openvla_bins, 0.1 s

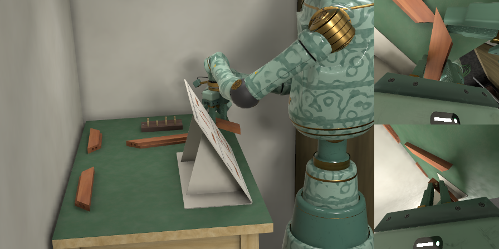R 62 -33 2167, -54 67 -51, 65 72 26, 15. L 112 -12 2103, 4 94 33, 72 -26 64, 44. Base. Camera 765, -5 -94 -33

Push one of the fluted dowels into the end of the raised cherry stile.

133 122 132 128 128 128 36 128 128 128 128 128 128 79 128 128 128
